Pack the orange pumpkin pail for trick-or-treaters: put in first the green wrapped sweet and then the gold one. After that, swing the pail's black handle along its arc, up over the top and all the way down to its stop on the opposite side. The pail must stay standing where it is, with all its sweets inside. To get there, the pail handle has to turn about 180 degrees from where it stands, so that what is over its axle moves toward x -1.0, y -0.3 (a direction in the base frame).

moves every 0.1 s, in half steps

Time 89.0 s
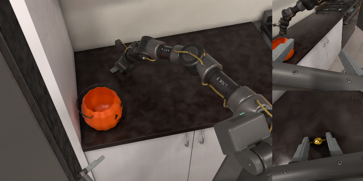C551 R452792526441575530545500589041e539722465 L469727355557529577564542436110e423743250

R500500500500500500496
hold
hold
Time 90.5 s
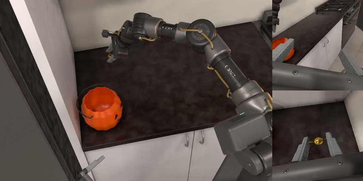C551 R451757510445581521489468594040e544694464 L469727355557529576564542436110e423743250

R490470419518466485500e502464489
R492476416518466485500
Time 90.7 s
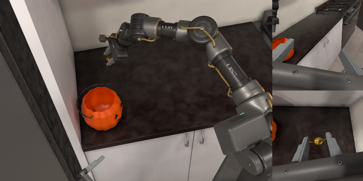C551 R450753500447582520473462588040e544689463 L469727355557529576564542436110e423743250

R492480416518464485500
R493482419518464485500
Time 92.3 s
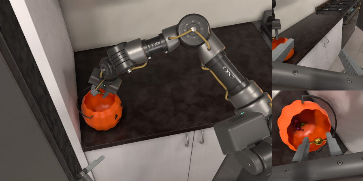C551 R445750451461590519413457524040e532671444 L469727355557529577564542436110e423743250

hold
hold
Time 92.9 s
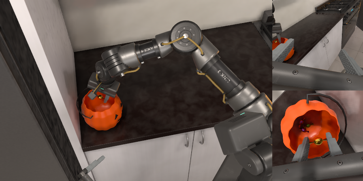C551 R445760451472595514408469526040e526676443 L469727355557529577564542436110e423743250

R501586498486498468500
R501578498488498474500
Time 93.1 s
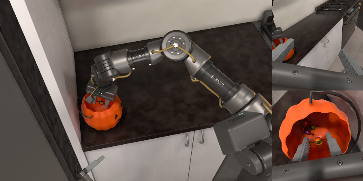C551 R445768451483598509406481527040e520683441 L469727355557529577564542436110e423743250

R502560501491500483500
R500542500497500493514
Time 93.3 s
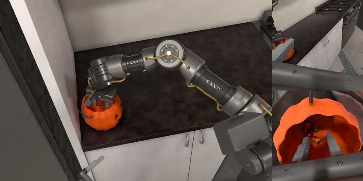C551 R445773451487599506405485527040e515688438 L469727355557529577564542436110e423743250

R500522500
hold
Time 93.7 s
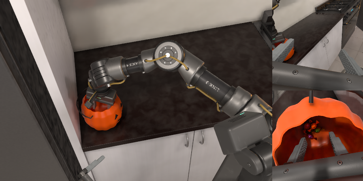C551 R445776451487599506405486527054e514690438 L469727355557529577564542436110e423743250

hold
hold
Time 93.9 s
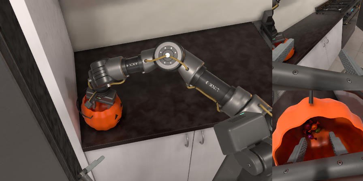C551 R445776451487599506405486527054e514690438 L469727355557529577564542436110e423743250

hold
R503476499500500500460
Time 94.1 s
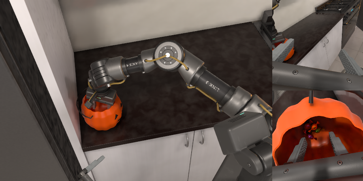C551 R445776451487599506405486527054e514690438 L469727355557529577564542436110e423743250

R503450499498500503460
R502422497493498512460
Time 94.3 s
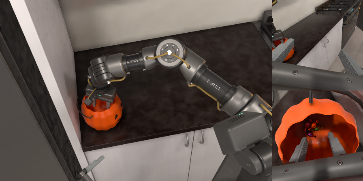C551 R445770451486599505405485527042e515687438 L469727355557529577564542436110e423743250

R501408494489498519463
R497398498487496525500
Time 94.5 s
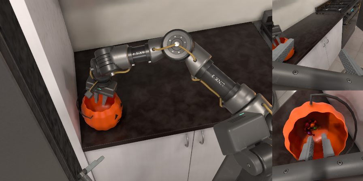C551 R445760450478598501406479527014e520682441 L469727355557529577564542436110e423743250

R488400504485496528500
R466422522485494528500
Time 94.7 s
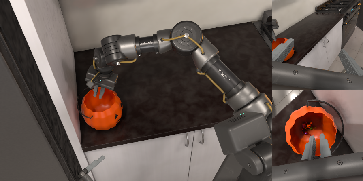C551 R443751451469595496408471527012e527678445 L469727355557529577564542436110e423743250

R443456536484494527500
R429496544485496526500
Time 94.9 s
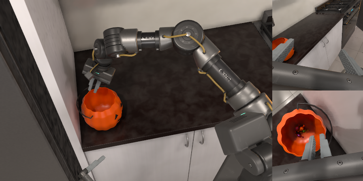C551 R439747454463592492410466526012e528679446 L469727355557529577564542436110e423743250

R430526542486496524500
R443540529490496520500
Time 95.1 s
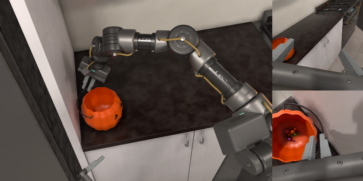C551 R432749458455589487412460527012e525685447 L469727355557529577564542436110e423743250

R459536515493498515500
R477522503
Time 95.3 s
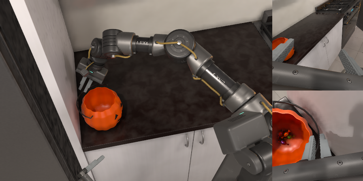C551 R428753460451586484414456527012e523690448 L469727355557529577564542436110e423743250

hold
hold
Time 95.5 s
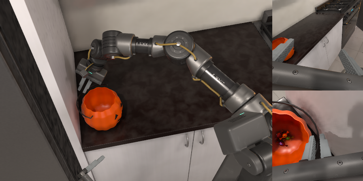C551 R426754460450585484415455527012e523691448 L469727355557529577564542436110e423743250

hold
hold
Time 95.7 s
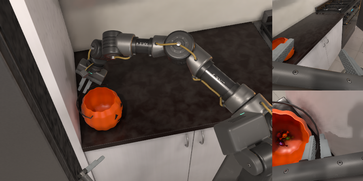C551 R427754460450585484415455527012e523691448 L469727355557529577564542436110e423743250

R494510499
R487522495
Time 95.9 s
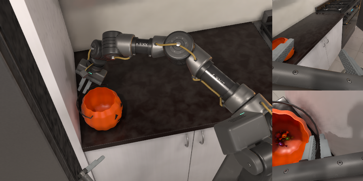C551 R426755460450585484415455528012e523691448 L469727355557529577564542436110e423743250

R484530492
R483528494
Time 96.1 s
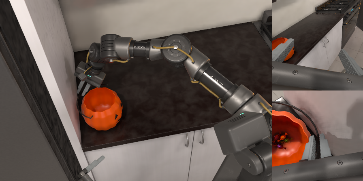C551 R424758459450585484415455528012e521693447 L469727355557529577564542436110e423743250

R486524496
R489520496
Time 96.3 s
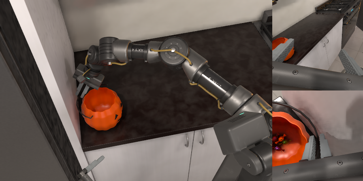C551 R423760459450585484415455528012e519695446 L469727355557529577564542436110e423743250

R490514497499500502500
R493512496
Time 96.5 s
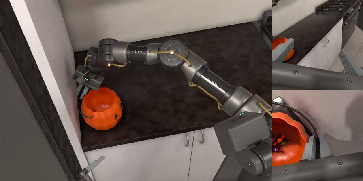C551 R422762458450585484415455528012e518697445 L469727355557529577564542436110e423743250

hold
hold
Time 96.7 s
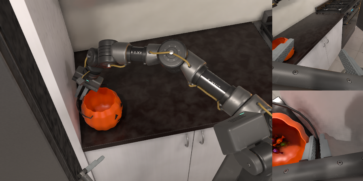C551 R422763458450585483415455528012e518698445 L469727355557529577564542436110e423743250

hold
R502498501500500500497
hold
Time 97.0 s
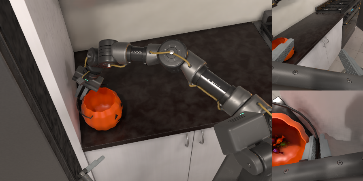C551 R422763458450585483415455528012e518697445 L469727355557529577564542436110e423743250

hold
R500500500500500500497
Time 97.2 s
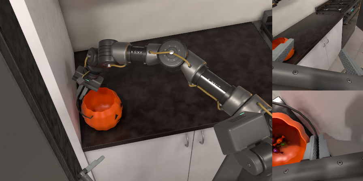C551 R422762458450585483415455528006e518697445 L469727355557529577564542436110e423743250

hold
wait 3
R500488500500500500509
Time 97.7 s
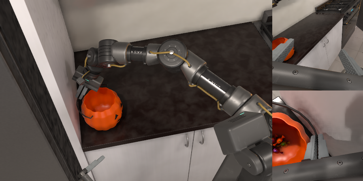C551 R422762458450585483415455528005e518697445 L469727355557529577564542436110e423743250

R503474499502500501500
R505462499502500504500
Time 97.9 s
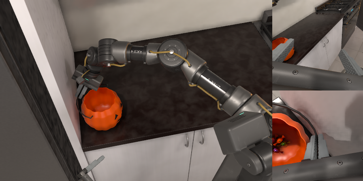C551 R422760458449585484415455528006e518696445 L469727355557529577564542436110e423743250

R508460498502500504509
R512460496501500505500
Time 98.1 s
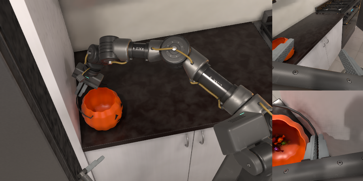C551 R422757458448584485416453527006e520693446 L469727355557529577564542436110e423743250

R516458496502500504509
R522458494502500504500
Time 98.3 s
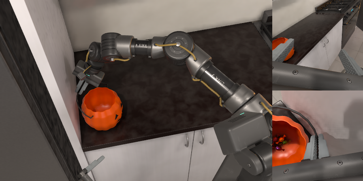C551 R423754457447583485417452527006e523691448 L469727355557529577564542436110e423743250

R526456492501500503500
R532460489501500503500
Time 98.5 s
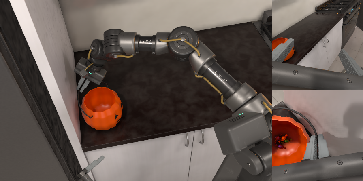C551 R426748457446583486417450527006e527687450 L469727355557529577564542436110e423743250

R538462488
R543466486
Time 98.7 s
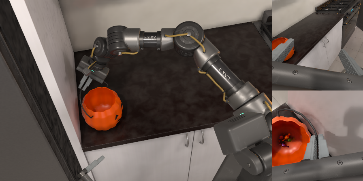C551 R430745455445582486418449526006e531684452 L469727355557529577564542436110e423743250

R546472486
R549478485498500499500
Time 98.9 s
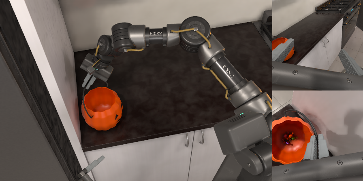C551 R434742454445582486418449526006e536682454 L469727355557529577564542436110e423743250

R552482482
R555490482499500497500
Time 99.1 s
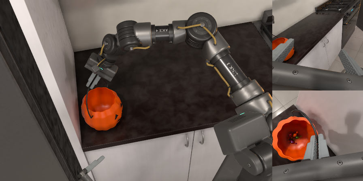C551 R439740452445582486418450527006e541680457 L469727355557529577564542436110e423743250

R557496483
R555504482498500496500
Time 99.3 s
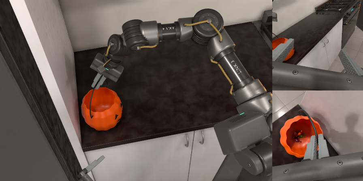C551 R445739451446583486417450527006e546679459 L469727355557529576564542436110e423743250

R555512482
R552518482498498496500
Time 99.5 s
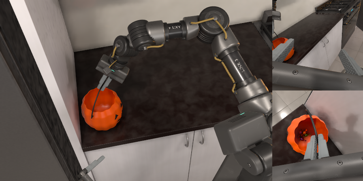C551 R450740449446583486417451527005e550679461 L469727355557529576564542436110e423743250

R549524485498498496497
R544528485
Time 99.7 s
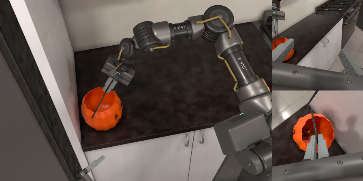C551 R455742447447584485416452527005e554680463 L469727355557529576564542436110e423743250

R540534487
R538538488499500497509
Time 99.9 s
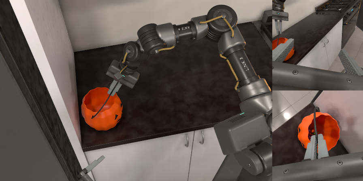C551 R459745446448584485416453527004e557681465 L469727355557529577564542436110e423743250

R531540491498500496500
R526542492
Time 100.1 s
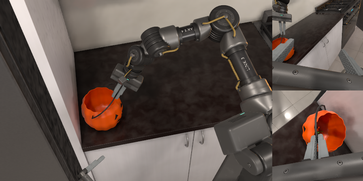C551 R462749445449584484416454527005e559683466 L469727355557529577564542436110e423743250

R520542493499500497509
R516542493499500497500
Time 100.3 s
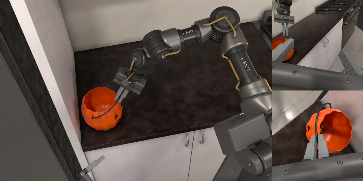C551 R464752444449585484415454528006e560685468 L469727355557529577564542436110e423743250

R512538496499500497509
R508536498
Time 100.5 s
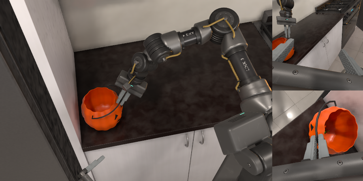C551 R466757444450585484415455528006e560687468 L469727355557529577564542436110e423743250

R505532499498500499500
R503520499498500499509
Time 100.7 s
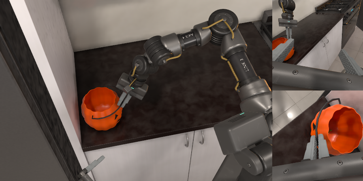C551 R466761443450585483415456528006e560689469 L469727355557529577564542436110e423743250

hold
R500500500
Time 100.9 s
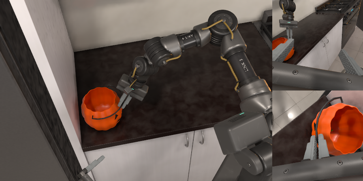C551 R466762443451585483415456528006e560690469 L469727355557529577564542436110e423743250

hold
hold
R500508500
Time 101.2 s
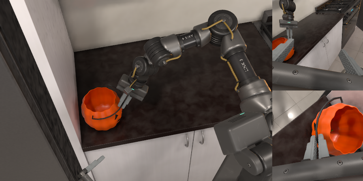C551 R466762443451585483415456528006e560690469 L469727355557529577564542436110e423743250

R500514500
R500512500
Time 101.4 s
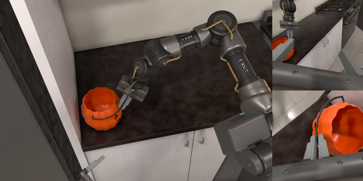C551 R466763443451585483415456528006e560690469 L469727355557529577564542436110e423743250

R500504500500500500514
R500502500500500500504
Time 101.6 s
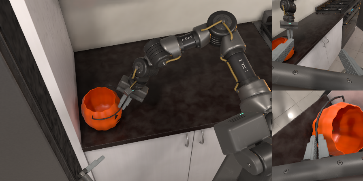C551 R466764443451585483415456528011e560691469 L469727355557529577564542436110e423743250

hold
R500500500500500500497
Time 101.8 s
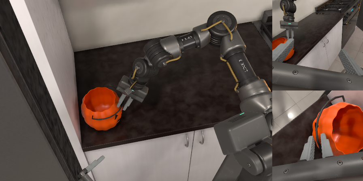C551 R466764443451585483415456528011e560691469 L469727355557529577564542436110e423743250

hold
R500500500500500500497
hold
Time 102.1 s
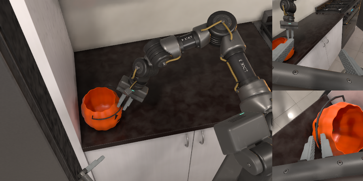C551 R466764443451585483415456528016e560691469 L469727355557529577564542436110e423743250

hold
hold
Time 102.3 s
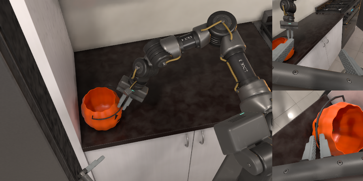C551 R466764443451585483415456528011e560691469 L469727355557529577564542436110e423743250

hold
R503496499
R509484501
